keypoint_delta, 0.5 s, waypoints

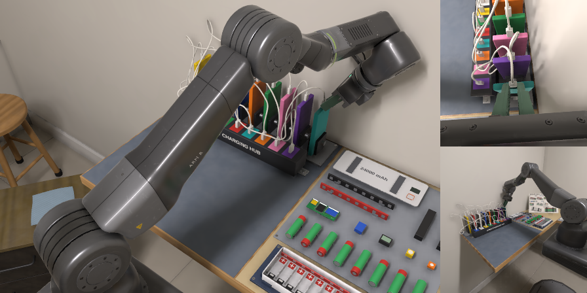R 262 666 885, -46 81 36, 61 0 79, 11. Base. Camera 836, -1 67 74, 100 2 0

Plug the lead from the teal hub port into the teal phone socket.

R499500501484501475519500521 B500500500
